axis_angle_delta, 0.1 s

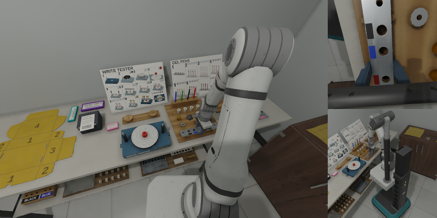R 441 -75 875, 0 0 -100, 96 27 0, 42. Base. Camera 3 150 1544, 68 0 -74, 0 -100 0

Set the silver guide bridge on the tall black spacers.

position: 0.0 0.1 2.3; rotation: -0.10 -0.69 0.72 0.1; gripper: 3.2
base: 0.0 0.0 0.0
